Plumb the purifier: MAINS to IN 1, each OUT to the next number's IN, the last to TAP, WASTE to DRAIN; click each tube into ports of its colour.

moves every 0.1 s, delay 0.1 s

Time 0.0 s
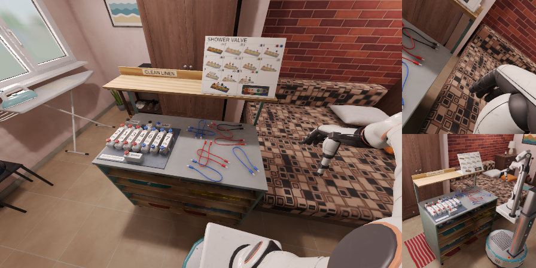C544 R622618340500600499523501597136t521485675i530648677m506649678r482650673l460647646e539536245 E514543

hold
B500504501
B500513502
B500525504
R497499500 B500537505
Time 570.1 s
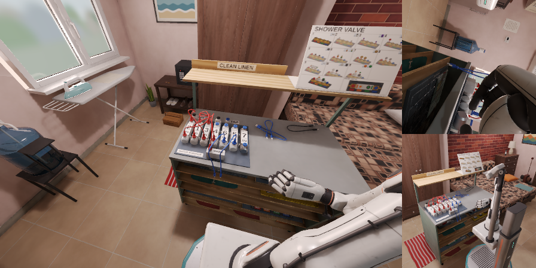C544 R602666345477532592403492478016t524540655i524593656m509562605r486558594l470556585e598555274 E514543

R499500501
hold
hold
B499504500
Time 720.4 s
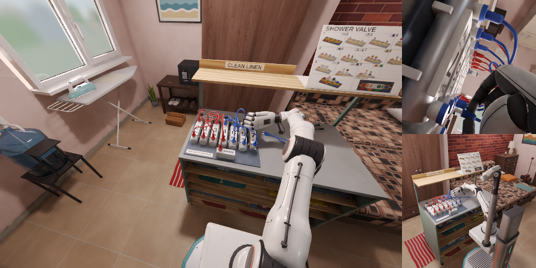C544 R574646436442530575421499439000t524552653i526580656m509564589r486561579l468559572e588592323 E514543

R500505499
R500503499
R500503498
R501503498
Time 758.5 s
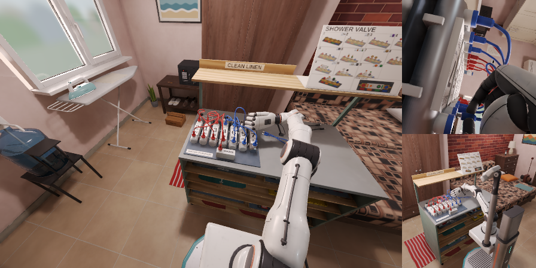C544 R575649434439539569422484439000t523552654i526580657m509564589r486561580l469560572e590600325 E514543

R500505499
hold
hold
hold
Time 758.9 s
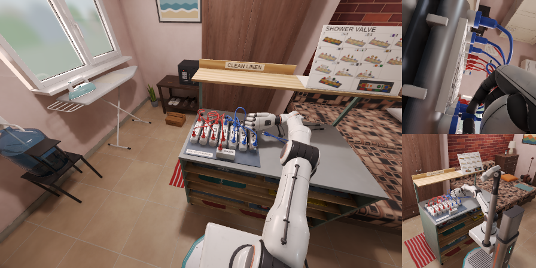C544 R575650434438538569422483439000t523552654i526580657m509564589r486561580l469560572e590601325 E514543

R500503499t504521489i504479488
R500505499
R500507499t505522489i505478487
R500507499
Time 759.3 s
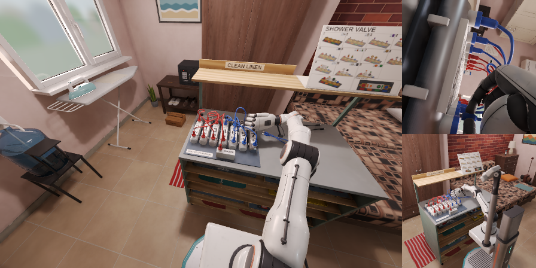C544 R575650434438538569422483439000t521552654i527580657m509564589r486561580l469560572e590601325 E514543

R500507499t506521489
hold
hold
R500502499t506519490i504481489m500500501r500500501l501499501
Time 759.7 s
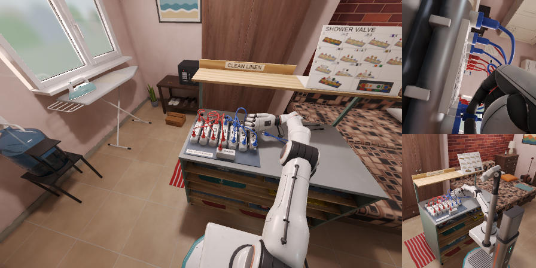C544 R575651434438538569422483440000t520552654i526580656m509564589r486561580l469560572e590601326 E514543

R500498499t505509495i502491494m500501504r500498506l501498505
R500494500501500499500t504498500i500503499m500496510r500496512l501497509
R499491500502500498500t503494501i499507500m500495511r500498507l501497509
R499488500503500498500t503494501i499508501m500499510r500499504
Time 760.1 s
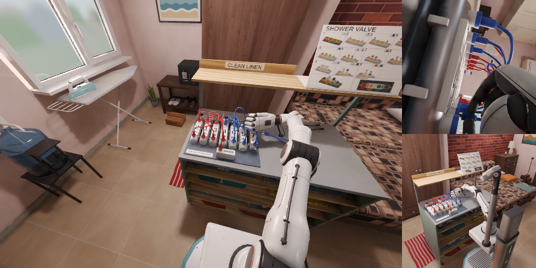C544 R575650434439539569422484440000t523550654i526582656m509562596r486558588l469557579e590600325 E514543

R499488500502500498500i499506501m500501506r500500505l501499503
R499493500t500498500i499502500m500501503l500500502
Ri500499500m499501502r500500506
Rt499501500r499500504
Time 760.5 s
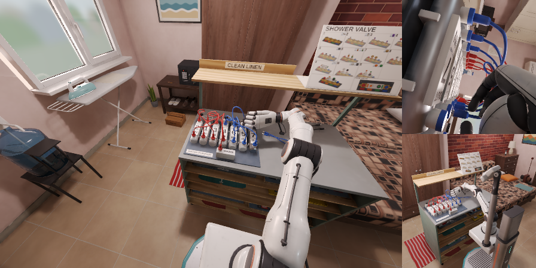C544 R575646434440539570422487439008t525545655i525589657m509561604r486557594l469555584e589597324 E514543

Rt500501500
Rm500500501
Rl501500500
Rt500502500i500496500r500500498
Rt500504500i501494500
Rt500504500r501500497
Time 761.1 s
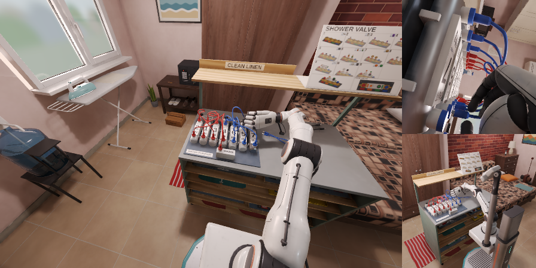C544 R575646434440539570422487439007t524546655i525588657m509561605r485557596l470556584e589597324 E514543

Rt500504500i501494500
Rt500503500i500494500
Rt500503499i500499499
Rt500499500
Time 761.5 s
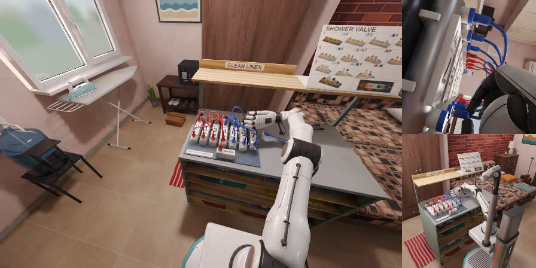C544 R575646434440539570422487439000t524551655i526581658m509562605r486557594l470556584e589597324 E514543

Rt500501499i500495498m500500499
Rt501504498i501492497m500500496r500500496l500501497
Rt501506497i502491496m500499495l501500496
Rt501506497m500500495r500500496l501501496
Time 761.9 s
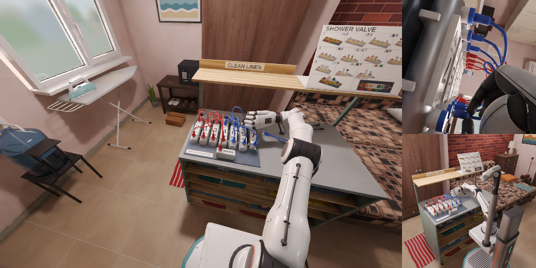C544 R575646434440539570422487439000t524552654i526580657m509561604r486557593l470556584e589597324 E514543

Ri501493497m500500495r500500496l501501496
Rm500500496r500500496
Rm500500496r499501496l500501497
Rt501506498m500500496r499501496l500501497
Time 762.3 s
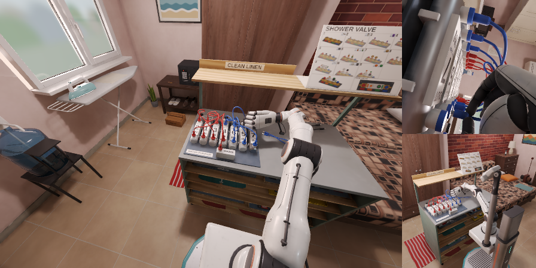C544 R575646434440539570422487439000t524552654i526578657m509561597r486557587l470557578e589597324 E514543

Rt501509496i502490495m500500496r500501496l500501497
R500503499t503518491i504482489m500501497r500502498
R501507499t504528484i506473481m500502498r500502498
R501513499t505530483i506471480m500502498r499502498l500501499
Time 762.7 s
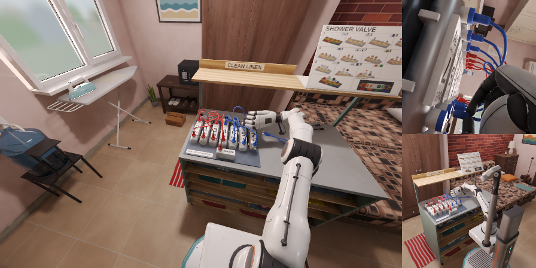C544 R575646435440538570422487439000t524553654i526577656m509562592r486559583l470558575e589598325 E514543

R500518499m500501498r499501498l500501498
R500521499t506529482r499502498
R500520500500500499500i506471480m500500499
R500523500r500501498
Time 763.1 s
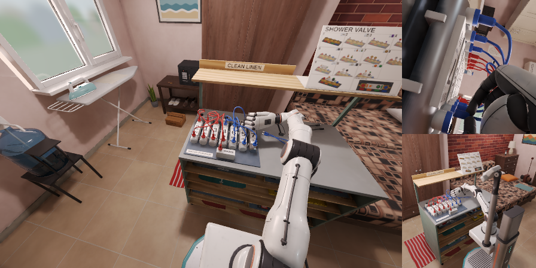C544 R575648435439538570422487439000t522555653i526578656m509563590r485561580l469559573e590599326 E514543

R500525500
hold
hold
R500516500
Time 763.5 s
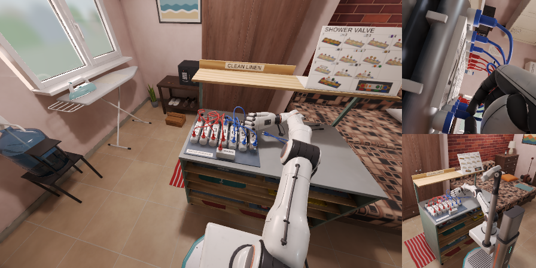C544 R575648435440538570421488439000t521555653i526578656m509564590r486561580l469559572e590599326 E514543

R500507500
R500500500
R500495500
R500494500
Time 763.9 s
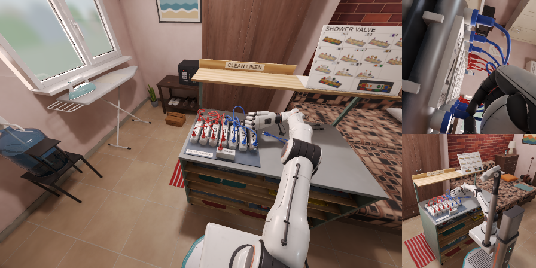C544 R575647435440539570421488439000t522555654i527577656m509563590r486561579l469559572e589598325 E514543

hold
hold
R500499498500500500500
hold
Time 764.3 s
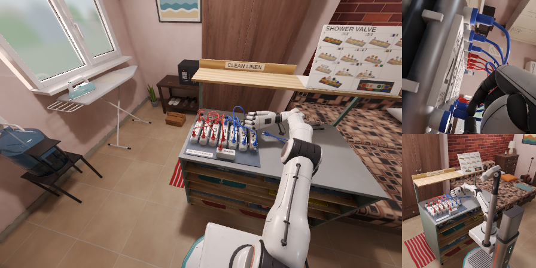C544 R575647434440539570421488439000t521557653i527574655m509563590r486561579l469559572e589597324 E514543

R501500499t508527484i506473482m500501499
hold
Rt507525485i505475483m500500501r500501500
Rt506512493i503489492m500497504r500498503l501499502
Rt504492501i499508499m500498511r500497508l501497506
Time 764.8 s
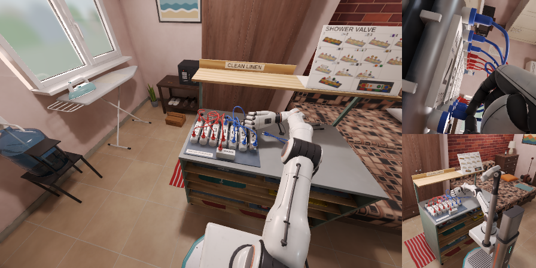C544 R575647434440539570421488439000t522557653i529574655m509563591r486561580l469559573e589597324 E514543

Rt503483502i496518501m500498512r500497512l501497510
Rt501481503i491519501m500499510r500498511
Rt500487501m500500506r500499509l500499505
Rt500497500i499503500r500500506l500500502
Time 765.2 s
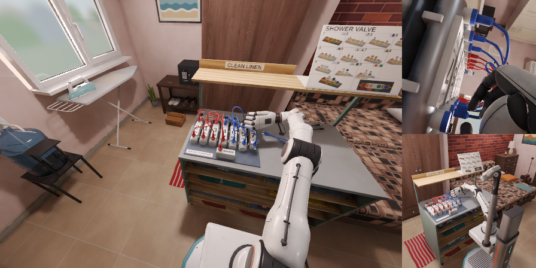C544 R575647434440539570421487439015t524541655i524593656m509561603r486557593l470556582e589597324 E514543

Ri500499500l500500502
R502497496t500502500
R509492490r500501500
R517486481501500500500r500500499
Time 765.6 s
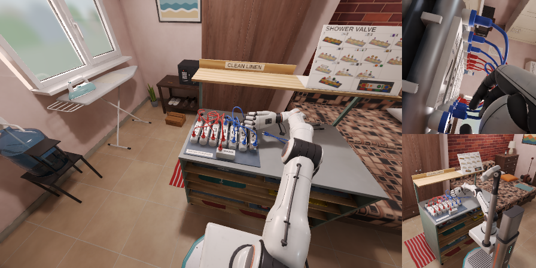C544 R577646433440539570421488439016t524540655i524594657m509561605r486557597l469556585e590596323 E514543

R524482472r500500498
R529480465r500500497
R532479462499499500500
R531479462503498498500
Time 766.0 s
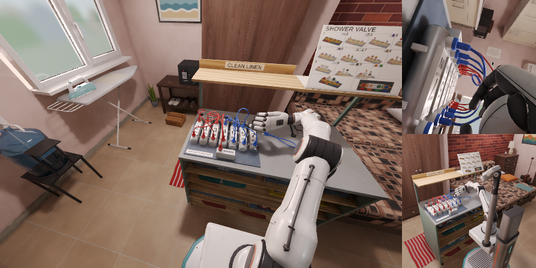C544 R589638419440538571421488440015t524540655i524594657m509561605r486557594l469556585e594585315 E514543

R526482467512497493500
R520484472519496488500
R514485476522496486500
R509485479523495485500
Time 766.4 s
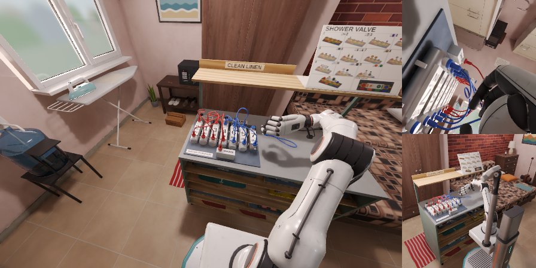C544 R598630407442528577424515437015t524540655i524594657m509561605r486557594l469556585e594572305 E514543

R505485482524494484500
R504485484523494484500
R503485485522493484500
R503485485522492483500
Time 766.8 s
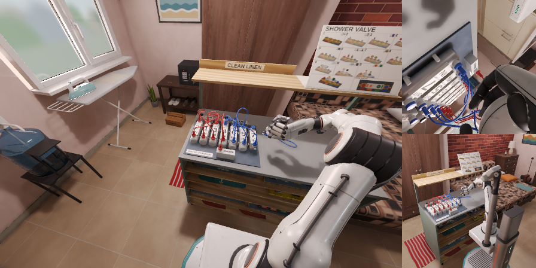C544 R600623401440513579437553444015t524540655i524594657m509561605r486557594l469556585e589561296 E514543

R503486486522492483500
R504487487521492483500
R505487488521491483500
R507487489521491482500
